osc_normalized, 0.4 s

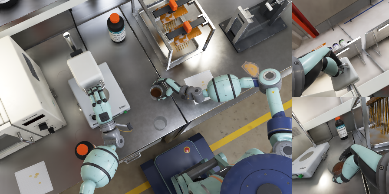R 580 17 52, 14 80 -58, 99 -17 1, 56, tips 16 9 125, 21 80 125, 4 80 125, -13 76 121. L 626 271 377, 97 -12 -20, -20 3 -98, 0, tips 16 -43 124, 21 -52 125, 5 -47 121, -12 -48 122. Camera 249 270 1471, 23 -13 -97, -48 -88 1

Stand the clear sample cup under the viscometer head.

[0.023, 0.054, 0.138, 0.000, 0.000, 0.000, 0.13, 0.000, 0.000, 0.000, 0.000, 0.000, 0.000, 0.000, 0.000, 0.000, 0.000, 0.000, 0.000, 0.000, 0.000, 0.000, 0.000, 0.000, 0.000, 1.00, 0.008, 0.009, 0.006, 0.000, 0.000, 0.000, 0.000, 0.000, 0.000, 0.000, 0.000, 0.000]
